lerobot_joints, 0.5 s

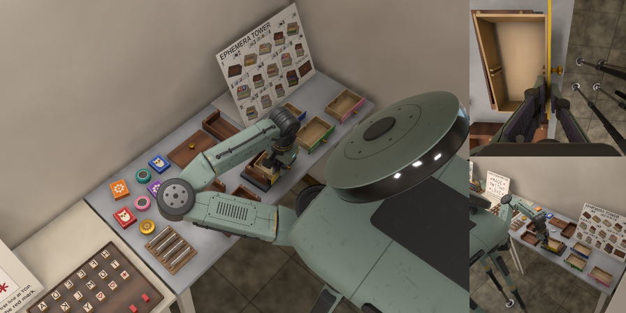R joints -40 98 73 143 -107 -89 -18, 462 -172 884, 0 -8 -100, -100 -6 0, 6. Torso joints 616. Base. Camera 56 503 2005, 39 -44 -81, -74 -67 0
{"j1.pos": -40.0, "j2.pos": 98.2, "j3.pos": 73.1, "j4.pos": 142.8, "j5.pos": -107.2, "j6.pos": -89.2, "j7.pos": -17.9, "grip.pos": 5, "t1.pos": 616.2, "forward.pos": 0.0, "left.pos": 0.0, "turn_left.pos": 0.0}

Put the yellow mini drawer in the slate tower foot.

{"j1.pos": -36.6, "j2.pos": 98.9, "j3.pos": 78.6, "j4.pos": 142.3, "j5.pos": -103.8, "j6.pos": -89.4, "j7.pos": -19.9, "grip.pos": 0, "t1.pos": 616.2, "forward.pos": 0.0, "left.pos": -0.2, "turn_left.pos": 0.0}
